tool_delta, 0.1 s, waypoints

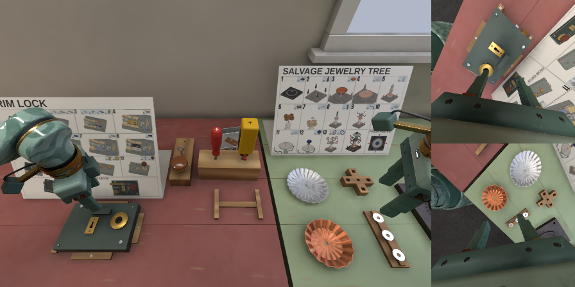R 323 338 177, -1 100 0, 46 0 89, 60. L -298 447 233, -1 100 0, -43 0 90, 61. Base. Head 0 48. Camera 565, 0 74 67, 100 0 0

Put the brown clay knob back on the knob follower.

R500500500499499500500 L487485496500500478497 E499500
